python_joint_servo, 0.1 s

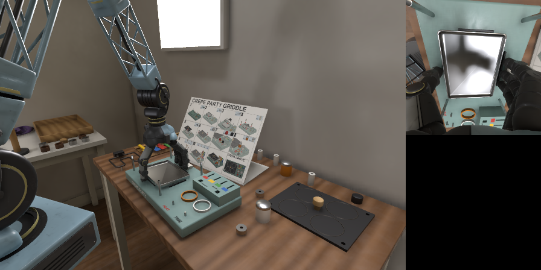R joints 4 23 1 128 -3 26 30, 568 -33 70, 4 -2 -100, 86 -51 5, 132, tips 0 -82 175, 30 74 178, 0 74 178, -30 74 178. Torso joints 469. Base. Camera -105 -478 484, 87 36 -34, 38 -93 -3
arm.servo_j([0.070, 0.408, 0.015, 2.234, -0.049, 0.456, 0.526])
arm.gripper.move(0.132)
arm.move_thumb(0.000, -0.082, 0.175)
arm.move_index(0.030, 0.074, 0.178)
arm.move_middle(0.000, 0.074, 0.178)
arm.move_ring(-0.030, 0.074, 0.178)
torso.move(0.469)
base.move(0.000, 0.000, 0.000)

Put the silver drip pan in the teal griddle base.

arm.servo_j([0.071, 0.410, 0.015, 2.232, -0.049, 0.456, 0.525])
arm.gripper.move(0.133)
arm.move_thumb(0.000, -0.080, 0.175)
arm.move_index(0.030, 0.078, 0.177)
arm.move_middle(0.000, 0.077, 0.178)
arm.move_ring(-0.030, 0.077, 0.178)
